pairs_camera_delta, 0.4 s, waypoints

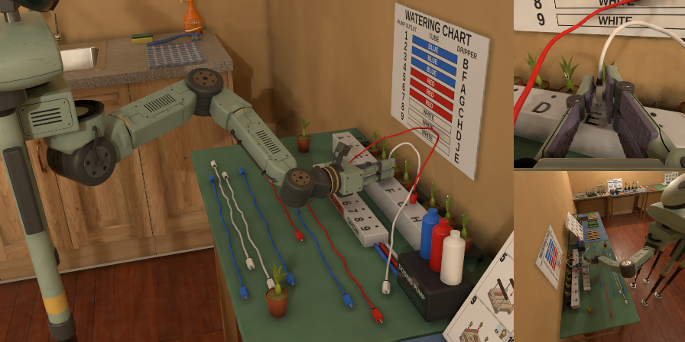R 309 -11 1416, 89 -20 41, 45 36 -82, 13. Base. Camera 720, -6 -90 -44

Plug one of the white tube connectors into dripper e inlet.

position x=+1 y=+16 z=+8 rotation rx=+0.0 ry=-0.2 rz=+0.3 grip=-13
